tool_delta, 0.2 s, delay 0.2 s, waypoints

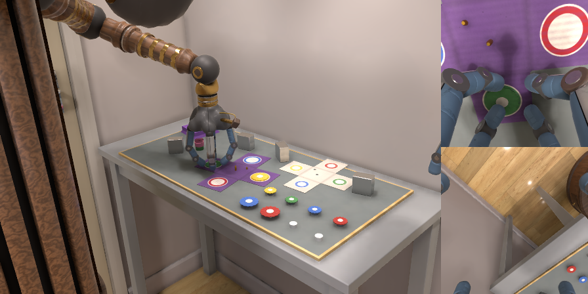R 423 356 620, 0 100 0, -65 0 76, 195, tips 0 -110 179, 109 0 179, 0 109 179, -109 0 179. L -63 561 1244, 0 100 0, -1 0 -100, 42, tips 0 31 179, 31 0 179, 0 -31 179, -31 0 179. Camera 598, -3 39 92, 100 7 0

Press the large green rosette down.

R500500500500500501500i500500500r500500500 L500506509500500500501t500500500i501500500m500500500r500500500
